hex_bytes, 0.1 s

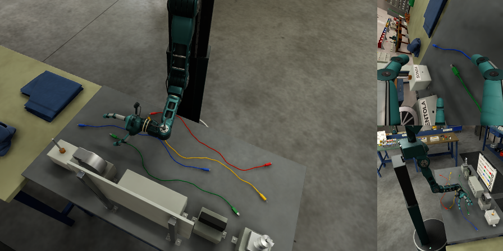R -296 935 596, -83 53 17, 49 84 -21, 140, tips 0 -78 153, 68 39 153, -68 39 153. Base. Camera 1032, 4 83 55, 100 -5 0

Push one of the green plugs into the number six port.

7BF8388238178327AF2B18008248047D97EF8038277EF803800800800
